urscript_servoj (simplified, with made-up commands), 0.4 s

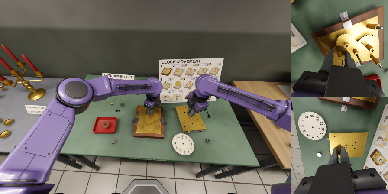R joints 89 60 84 109 -62 -101 -26, 479 -249 147, 0 0 -100, 96 28 0, 11. L joints 98 -2 57 65 -46 -76 -43, 538 -38 79, 0 0 -100, -83 55 0, 34. Torso joints 804. Base. Head 0 50. Camera 127 0 696, 64 0 -77, 0 -100 0
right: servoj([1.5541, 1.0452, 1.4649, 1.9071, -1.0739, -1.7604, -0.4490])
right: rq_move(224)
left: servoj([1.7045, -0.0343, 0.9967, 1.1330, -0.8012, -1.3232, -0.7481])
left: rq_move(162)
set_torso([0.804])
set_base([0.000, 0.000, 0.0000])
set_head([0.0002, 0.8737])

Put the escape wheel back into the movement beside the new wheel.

right: servoj([1.5443, 0.8939, 1.4787, 1.8400, -1.0675, -1.7709, -0.3598])
right: rq_move(255)
left: servoj([1.8138, 0.0218, 0.9908, 1.1958, -0.7129, -1.3651, -0.5323])
set_base([0.000, 0.000, -0.0001])
